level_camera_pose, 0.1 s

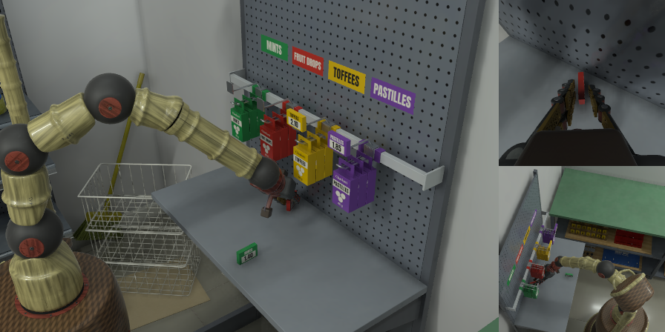R 89 884 1313, 28 71 64, 91 0 -41, 27. Base. Camera 924, -2 51 86, 100 4 0
R522721578528571564591500459027 B500500500

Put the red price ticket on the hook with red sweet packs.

R523723580529571565591500459008
